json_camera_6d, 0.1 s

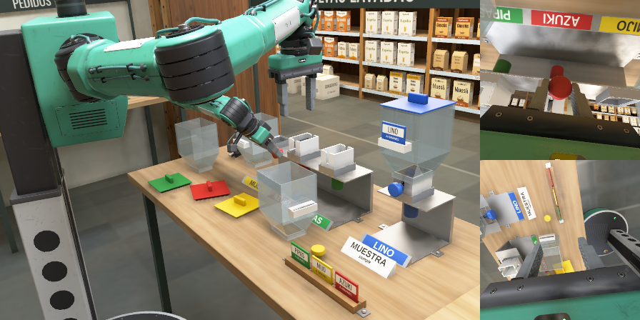R 127 -116 1025, 8 93 36, -87 24 -43, 60. L 116 -26 1515, 64 57 51, -42 -29 86, 36. Base. Camera 710, -8 -93 -36
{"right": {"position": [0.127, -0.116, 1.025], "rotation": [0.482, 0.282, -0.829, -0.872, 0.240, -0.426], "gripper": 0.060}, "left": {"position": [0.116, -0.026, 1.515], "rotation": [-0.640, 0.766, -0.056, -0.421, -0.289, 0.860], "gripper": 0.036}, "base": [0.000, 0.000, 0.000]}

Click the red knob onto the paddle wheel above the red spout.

{"right": {"position": [0.127, -0.116, 1.025], "rotation": [0.482, 0.281, -0.830, -0.872, 0.240, -0.426], "gripper": 0.060}, "left": {"position": [0.129, -0.025, 1.504], "rotation": [-0.549, 0.831, -0.084, -0.520, -0.261, 0.813], "gripper": 0.027}, "base": [0.000, 0.000, 0.000]}
